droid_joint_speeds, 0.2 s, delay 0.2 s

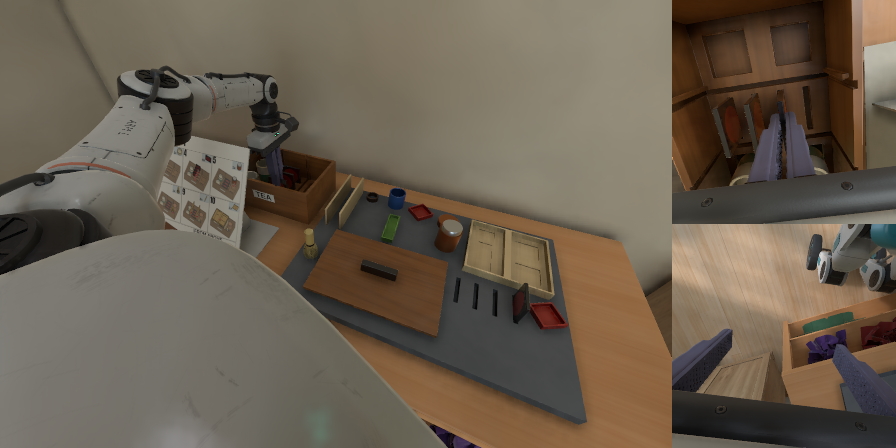R joints 14 99 24 131 -56 111 -132, 250 -351 302, 0 0 -100, 0 100 0, 128. L joints 94 67 -116 40 108 -77 85, 433 684 64, 0 1 -100, -91 -42 0, 6. Torso joints 358. Base. Head 49 44. Camera 124 62 531, 47 54 -69, 75 -66 0

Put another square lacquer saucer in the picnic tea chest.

[0.01, -0.02, 0.00, 0.00, 0.00, 0.02, 0.00, 0.00, 0.01, 0.01, 0.00, 0.03, -0.01, 0.00, 0.01, 0.84, 0.000, 0.000, 0.000, 0.00, 0.00, 0.00]
